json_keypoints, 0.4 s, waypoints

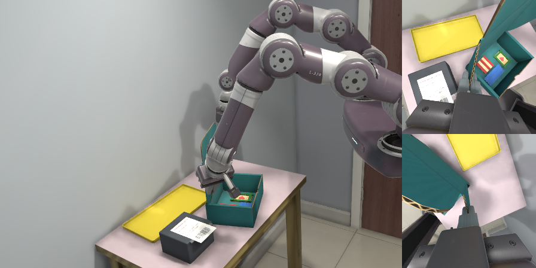R 517 -189 189, 8 5 -100, 65 -76 1, 1. L 565 75 160, 27 -51 -82, -89 -45 -1, 6. Base. Camera 410 1091 777, 15 -91 -39, -99 -11 -12
{"right": {"points": [507.4, -195.7, 308.5, 509.9, -181.2, 189.0, 523.9, -197.5, 189.2]}, "left": {"points": [533.3, 137.0, 258.0, 553.7, 69.5, 160.0, 576.5, 81.1, 160.1]}, "base": [0.0, 0.0, 0.000]}

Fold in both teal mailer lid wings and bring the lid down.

{"right": {"points": [497.4, -178.4, 308.5, 504.1, -165.5, 188.9, 511.9, -183.9, 189.1]}, "left": {"points": [504.0, 110.8, 259.0, 544.8, 54.4, 160.7, 559.4, 68.7, 160.6]}, "base": [0.2, 0.1, 0.000]}
